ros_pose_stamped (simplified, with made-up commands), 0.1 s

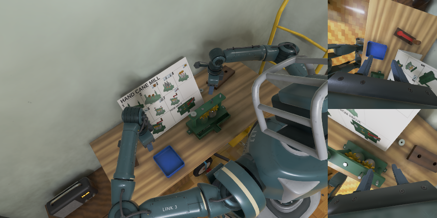R 493 -110 171, 6 6 -100, 71 -70 0, 53. L 399 330 257, 0 0 -100, 100 3 0, 52. Base. Camera -23 404 1053, 53 -23 -82, -57 -81 -14
right_pose: {position: {x: 0.4935, y: -0.1099, z: 0.1710}, orientation: {x: -0.922, y: -0.385, z: -0.039, w: 0.019}}
right_gripper: {position: 0.0527}
left_pose: {position: {x: 0.3986, y: 0.3300, z: 0.2566}, orientation: {x: -0.697, y: -0.717, z: 0.001, w: 0.002}}
left_gripper: {position: 0.0520}
base: {forward: 0.0000, left: 0.0000, turn_left: 0.000}

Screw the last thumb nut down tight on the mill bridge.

right_pose: {position: {x: 0.5288, y: -0.1293, z: 0.1490}, orientation: {x: -0.847, y: -0.528, z: -0.045, w: 0.027}}
left_pose: {position: {x: 0.3986, y: 0.3301, z: 0.2561}, orientation: {x: -0.697, y: -0.717, z: 0.000, w: 0.002}}
